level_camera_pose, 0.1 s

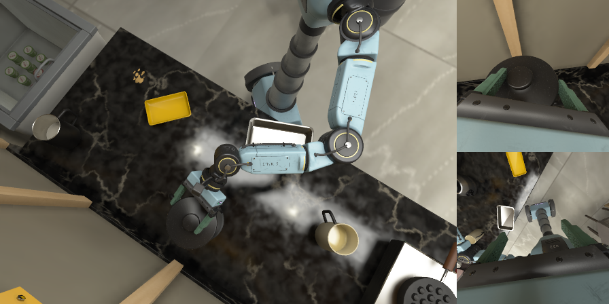R -7 497 585, 0 100 0, -21 0 98, 110. L -127 828 -3, -56 47 -68, -66 23 71, 102. Camera 1199, -1 98 21, 100 1 0
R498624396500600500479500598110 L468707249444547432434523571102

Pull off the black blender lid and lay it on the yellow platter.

L468708249442548434433518572092
